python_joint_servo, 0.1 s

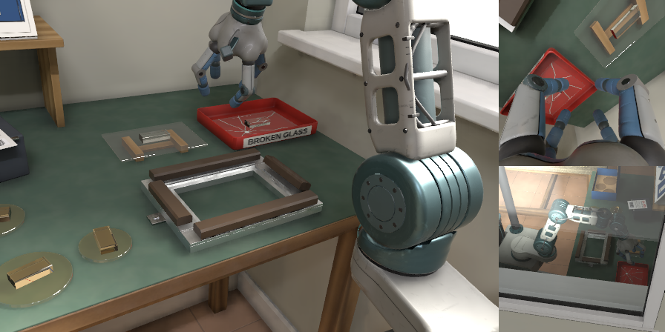R joints 6 -10 15 87 -1 56 -2, 712 14 910, 37 3 -93, 93 10 37, 69, tips 0 -44 158, 44 0 158, 0 44 157, -44 0 158. Torso joints 423. Camera -89 386 1203, 77 -43 -47, -45 -89 8
arm.servo_j([0.112, -0.174, 0.268, 1.512, -0.013, 0.986, -0.029])
arm.gripper.move(0.069)
arm.move_thumb(0.000, -0.044, 0.158)
arm.move_index(0.044, 0.000, 0.158)
arm.move_middle(0.000, 0.044, 0.157)
arm.move_ring(-0.044, 0.000, 0.158)
torso.move(0.423)

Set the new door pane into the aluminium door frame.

arm.servo_j([0.054, -0.201, 0.263, 1.515, -0.030, 0.993, 0.070])
arm.move_thumb(0.000, -0.044, 0.157)
arm.move_index(0.045, 0.000, 0.158)
